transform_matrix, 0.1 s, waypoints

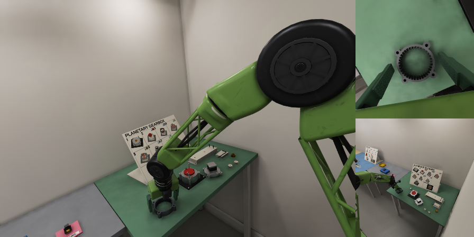R 768 92 31, 33 -9 -94, -27 -96 0, 104. Camera 248 405 548, 73 -63 -26, -67 -73 -11
matrix: 0.905 -0.269 0.330 0.768 -0.253 -0.963 -0.092 0.092 0.342 0.000 -0.940 0.031; gripper: 0.104

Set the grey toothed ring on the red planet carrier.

matrix: 0.905 -0.270 0.329 0.768 -0.254 -0.963 -0.092 0.091 0.342 0.000 -0.940 0.019
